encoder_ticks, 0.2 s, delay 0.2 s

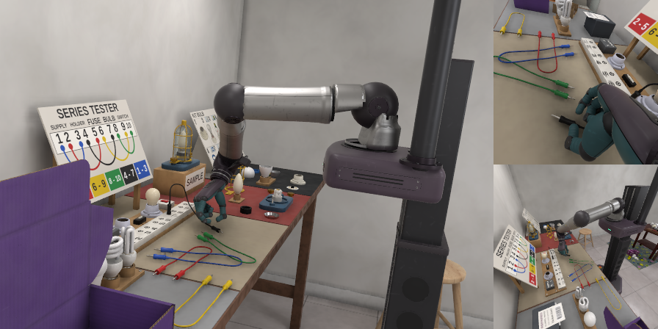R joints -14 95 -58 85 -72 -97 54, 474 -55 19, -31 19 -93, 55 84 0, 9, tips 17 30 107, 18 64 108, 6 43 74, -10 40 66, -22 39 60. Torso joints 807. Base. Camera 14 1291 506, 26 -94 -21, -95 -29 9
1887,3124,1388,3017,1234,949,2657,9,17,30,107,18,64,108,6,43,74,-10,40,66,-22,39,60,807,0,0,2048

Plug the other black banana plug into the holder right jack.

1888,3157,1403,3000,1256,964,2646,9,17,30,107,17,64,108,6,43,75,-10,40,66,-21,39,60,810,0,0,2048
